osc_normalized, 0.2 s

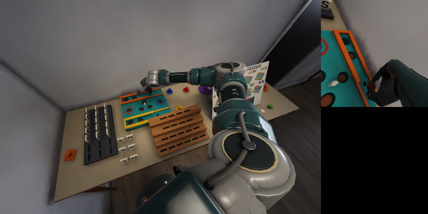R 611 -290 111, 5 -25 -97, 98 18 1, 10, tips 15 28 125, 16 63 126, 7 44 68, -10 42 60, -21 41 54. Base. Head -34 54. Camera 114 -46 691, 48 -33 -82, -57 -82 0

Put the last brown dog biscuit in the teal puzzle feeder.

[0.055, 0.050, -0.009, -0.008, -0.007, 0.233, 1.00, 0.000, 0.000, 0.000, 0.000, 0.000, 0.000, 0.000, 0.000, 0.000, 0.000, 0.000, 0.000, 0.000, 0.000, 0.000, 0.000, 0.000, 0.000, 0.000, 0.000]
